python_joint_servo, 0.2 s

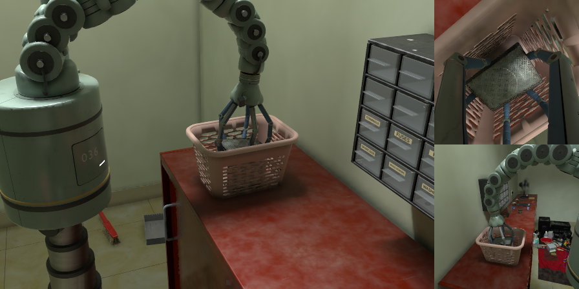R joints -37 22 -4 15 3 20 -94, 421 333 120, -8 -10 -99, -72 70 -1, 97, tips 0 -62 192, 72 -23 191, 30 41 191, -30 41 191, -72 -23 191. Torso joints 262. Camera 872 -847 724, -37 82 -43, 91 41 0
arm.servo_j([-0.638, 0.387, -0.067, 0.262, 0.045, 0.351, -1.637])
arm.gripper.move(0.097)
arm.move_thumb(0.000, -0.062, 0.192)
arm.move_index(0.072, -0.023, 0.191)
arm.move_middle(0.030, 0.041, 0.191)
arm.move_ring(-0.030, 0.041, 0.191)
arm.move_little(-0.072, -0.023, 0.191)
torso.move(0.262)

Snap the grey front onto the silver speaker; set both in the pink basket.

arm.servo_j([-0.638, 0.387, -0.067, 0.263, 0.044, 0.350, -1.635])
arm.gripper.move(0.082)
arm.move_thumb(0.000, -0.010, 0.179)
arm.move_index(-0.003, -0.004, 0.175)
arm.move_middle(-0.003, -0.008, 0.171)
arm.move_ring(0.002, -0.010, 0.170)
arm.move_little(0.003, -0.003, 0.175)
